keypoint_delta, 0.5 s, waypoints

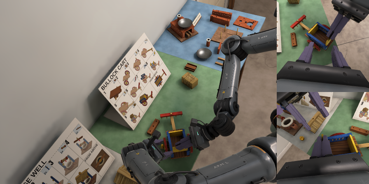R 47 1079 531, -81 58 -9, -11 1 99, 5. L -16 1057 514, 51 71 48, 59 12 -80, 54. Base. Camera 1234, -9 79 61, 99 12 0

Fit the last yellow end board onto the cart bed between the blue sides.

R500508500500501505501501495 L500500500 B500500500
